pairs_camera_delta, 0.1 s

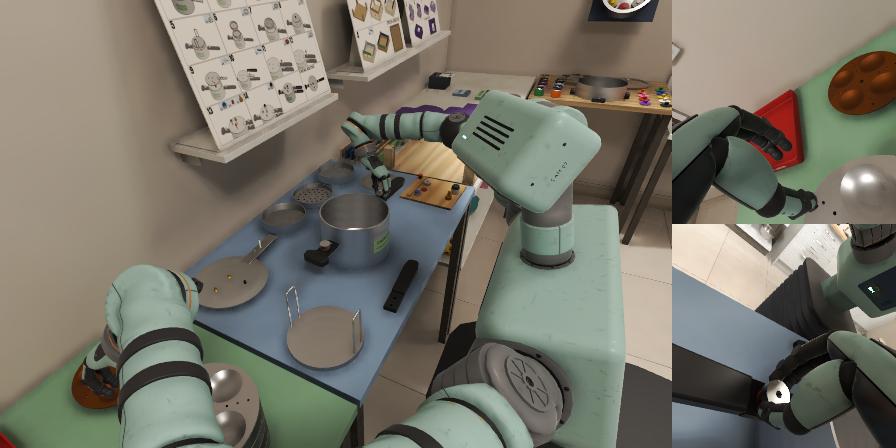R 131 -91 1144, 5 83 56, 52 46 -72, 19, tips 14 22 104, 19 53 105, 6 54 105. L -283 223 534, 5 83 56, 100 0 -9, 44, tips 12 -11 105, 17 -67 105, 3 -68 105. Base. Camera 685, -5 -83 -56

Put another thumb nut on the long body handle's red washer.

R: position x=+2 y=+1 z=+0 rotation rx=+1.3 ry=+22.2 rz=+15.3 grip=-15 thumb thumb_x=+1 thumb_y=+11 thumb_z=-3 index index_x=-1 index_y=-5 index_z=-2 middle middle_x=+0 middle_y=-8 middle_z=-3 | L: position x=+0 y=+0 z=+0 grip=-1 thumb thumb_x=+0 thumb_y=+0 thumb_z=+0 index index_x=+0 index_y=+1 index_z=+0 middle middle_x=+0 middle_y=+0 middle_z=+0 | base forward=+0 left=+0 turn_left=+0.0
